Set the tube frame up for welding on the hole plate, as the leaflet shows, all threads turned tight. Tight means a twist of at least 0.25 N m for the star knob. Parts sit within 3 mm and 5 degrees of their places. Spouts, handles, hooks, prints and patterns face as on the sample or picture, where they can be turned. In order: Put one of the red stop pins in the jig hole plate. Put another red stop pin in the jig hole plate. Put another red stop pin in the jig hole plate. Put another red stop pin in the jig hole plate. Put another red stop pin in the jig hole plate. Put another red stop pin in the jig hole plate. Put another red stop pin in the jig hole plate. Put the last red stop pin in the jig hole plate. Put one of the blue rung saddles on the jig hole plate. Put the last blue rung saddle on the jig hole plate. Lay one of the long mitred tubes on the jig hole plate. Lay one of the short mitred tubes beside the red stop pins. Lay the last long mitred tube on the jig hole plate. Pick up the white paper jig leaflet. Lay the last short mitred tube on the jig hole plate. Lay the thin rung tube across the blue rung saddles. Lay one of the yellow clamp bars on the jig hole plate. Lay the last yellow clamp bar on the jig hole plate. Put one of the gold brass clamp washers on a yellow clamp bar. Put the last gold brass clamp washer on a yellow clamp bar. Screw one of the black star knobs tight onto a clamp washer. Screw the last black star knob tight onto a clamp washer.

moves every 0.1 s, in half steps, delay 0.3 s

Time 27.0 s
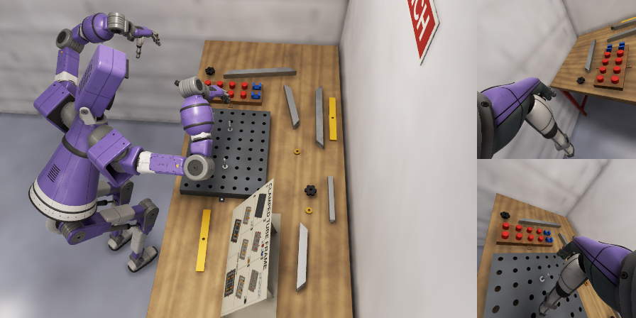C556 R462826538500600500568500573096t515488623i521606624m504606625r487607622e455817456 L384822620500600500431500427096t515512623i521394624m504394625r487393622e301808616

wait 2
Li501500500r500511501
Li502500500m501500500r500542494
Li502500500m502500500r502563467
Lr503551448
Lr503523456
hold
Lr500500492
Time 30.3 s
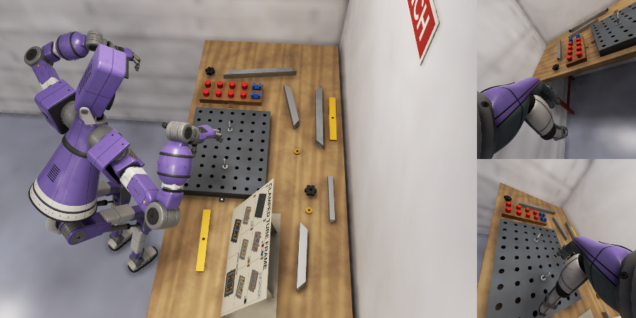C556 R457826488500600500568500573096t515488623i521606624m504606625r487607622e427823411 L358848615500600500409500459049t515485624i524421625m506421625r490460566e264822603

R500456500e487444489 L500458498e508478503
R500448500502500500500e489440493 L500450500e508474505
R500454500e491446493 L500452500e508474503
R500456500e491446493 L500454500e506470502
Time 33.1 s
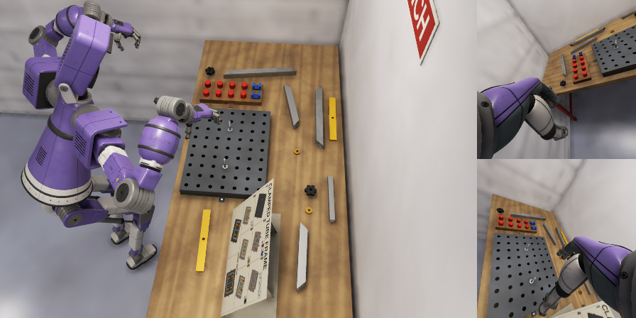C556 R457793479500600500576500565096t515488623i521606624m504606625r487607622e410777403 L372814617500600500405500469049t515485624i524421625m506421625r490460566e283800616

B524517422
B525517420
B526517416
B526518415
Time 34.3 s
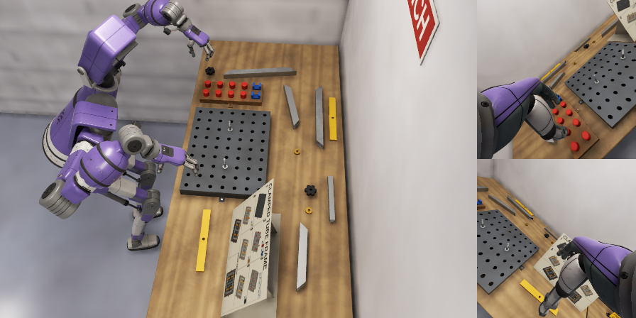C556 R438793436500600500600500508096t515488623i521606624m504606625r487607622e353777403 L451814597500600500405500531049t515485624i524421625m506421625r490460566e383801649

B508506472
B505503485
hold
hold
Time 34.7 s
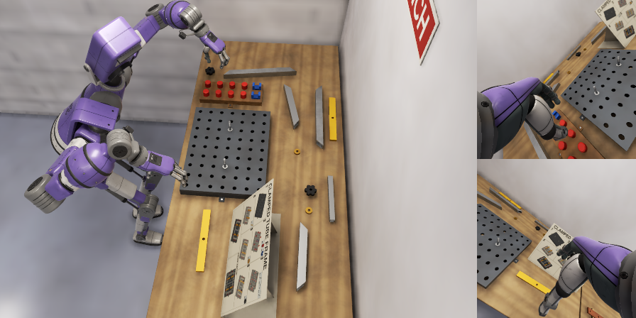C556 R431793429500600500600500494096t515488623i521606624m504606625r487607622e344777406 L466814586500600500410500544049t515485624i524421625m506421625r490460566e401800648

hold
hold
hold
L498506502500502500500
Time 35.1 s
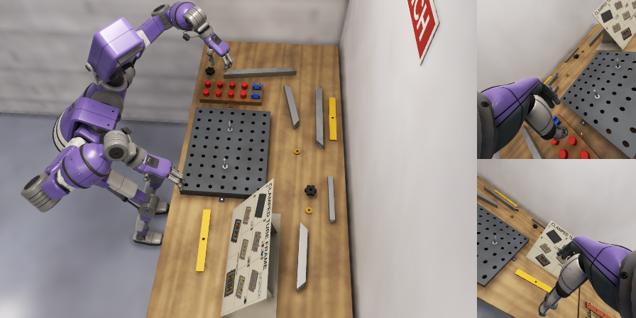C556 R431793428500600500600500493096t515488623i521606624m504606625r487607622e343777407 L467814585500600500411500545049t515485624i524421625m506421625r490460566e403800648

L494514504500504500500
L489526509500506500500
L483538513500510500500
L477554518500514500500
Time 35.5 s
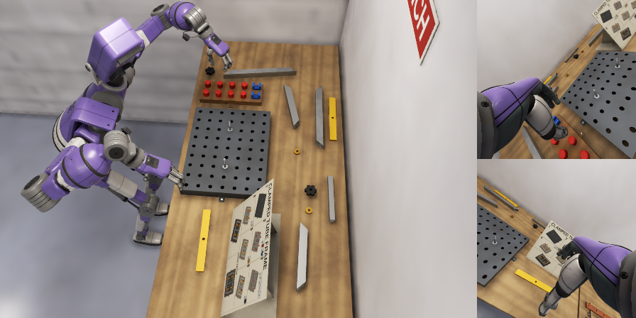C556 R431793428500600500600500493096t515488623i521606624m504606625r487607622e343777407 L466816586500600500411500546049t515485624i524421625m506421625r490460566e401800649

L474566522500516500500
L468582526500520500500
L462592531500524500500
L460598533500526500500
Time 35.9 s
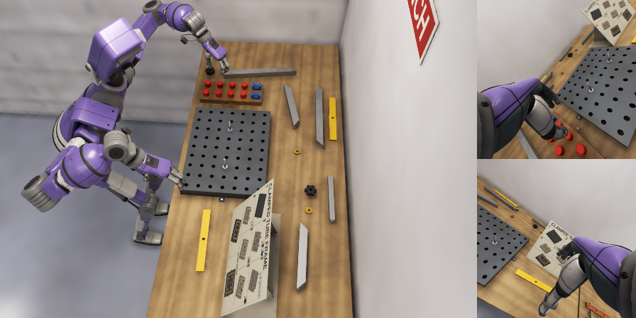C556 R431793428500600500600500493096t515488623i521606624m504606625r487607622e343777407 L462826589500600500416500554049t515485624i524421625m506421625r490460566e389795653

L460598533498524500500
L462596531498522500500
L466590529500520500500
L476576522502516500500
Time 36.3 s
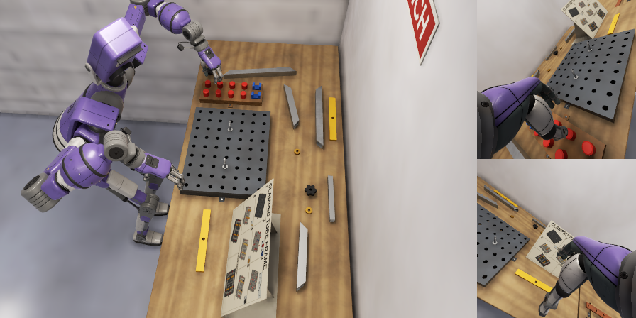C556 R431793428500600500600500493096t515488623i521606624m504606625r487607622e343777407 L454846596500600500426500567049t515485624i524421625m506421625r490460566e377784654

L481562515500512500500
L489540509500508500500
L494526504
L498512500
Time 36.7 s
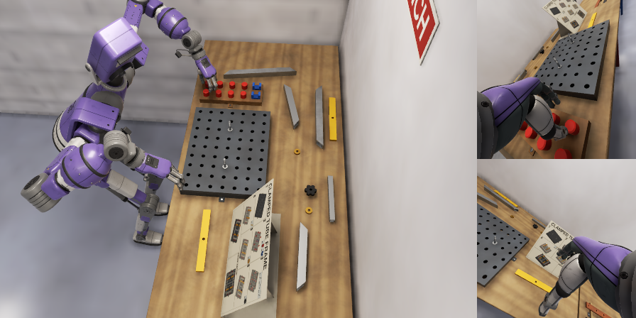C556 R431793428500600500600500493096t515488623i521606624m504606625r487607622e343777407 L449862600500600500434500575049t515485624i524421625m506421625r490460566e376783654

hold
hold
hold
L496506506t500494500i500505500m500505500
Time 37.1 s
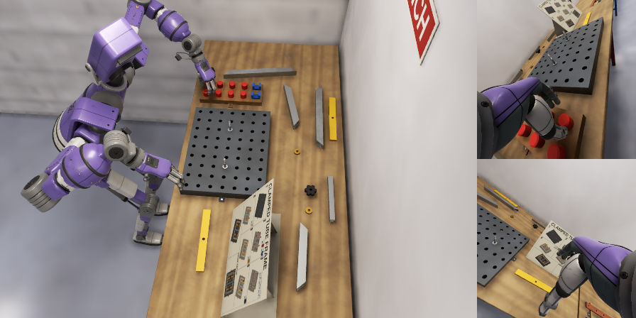C556 R431793428500600500600500493096t515488623i521606624m504606625r487607622e343777407 L448865601500600500436500577049t515485624i524421625m506421625r490460566e377784654

L493512511500498500500
L493524509i500505500m500505500
L496530502t500496500i500505500m500505500
L500528500t500496500i500505500m500504500
L500520500i500505500m500504500
